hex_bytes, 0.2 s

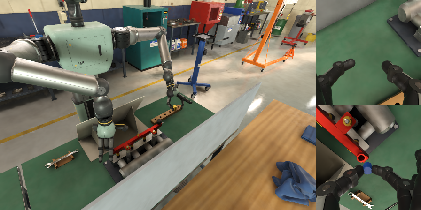R -201 640 487, 1 100 -8, 4 -8 -100, 10, tips 0 -16 144, 23 82 144, 0 12 145, -23 84 143. L 171 690 865, 29 67 -68, -95 23 -18, 44, tips 0 32 145, 23 -99 132, 0 -30 147, -23 -103 129. Base. Camera 833, 3 61 79, 100 -5 0

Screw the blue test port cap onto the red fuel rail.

9D36827857F880B753FFF800800800800800800800800800800800800800800800800800800A68800800800800800800800800800800800800800800800
